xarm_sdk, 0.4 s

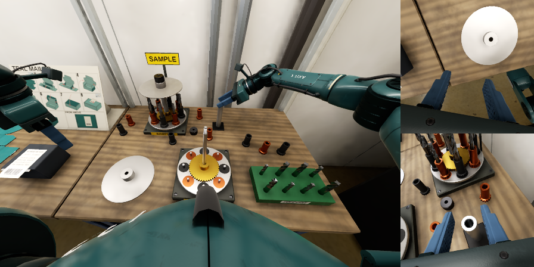R 633 -68 153, 15 76 -64, 98 -19 0, 41. L 319 370 232, 0 0 -100, -50 -87 0, 50. Base. Camera 109 4 488, 69 3 -72, 4 -100 0
right.set_servo_cartesian([633.0, -67.5, 153.0, -179.8, -50.4, 78.7])
right.set_gripper_position(319)
left.set_servo_cartesian([319.0, 370.4, 232.2, 179.9, -0.2, -29.9])
left.set_gripper_position(386)
base.move(0.0, 0.0, 0.0)

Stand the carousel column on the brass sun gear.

right.set_servo_cartesian([633.4, -68.5, 111.8, -179.8, -50.5, 78.7])
right.set_gripper_position(296)
left.set_servo_cartesian([319.5, 370.3, 232.0, 179.9, -0.2, -29.9])
base.move(-0.1, 0.0, 0.0)
